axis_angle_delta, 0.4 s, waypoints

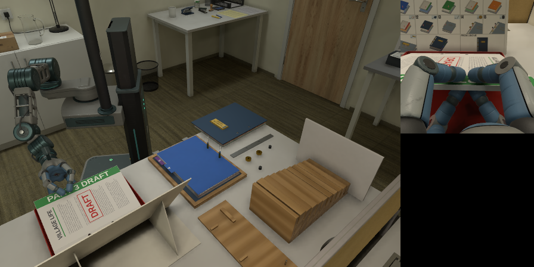R 8 679 832, -53 83 -19, 67 27 -70, 11, tips 0 -16 151, 15 0 151, 0 13 150, -13 0 150. Base. Camera -386 1422 1597, -8 -80 -59, -99 11 -1

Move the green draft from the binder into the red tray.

position: 0.2 -0.4 -1.6; rotation: -0.87 -0.50 0.02 6.3; gripper: 0.0; thumb: 0.1 0.9 -0.5; index: -3.6 0.3 -3.8; middle: 0.6 -2.7 -2.0; ring: 2.0 0.4 -1.4
base: 0.0 0.0 0.0
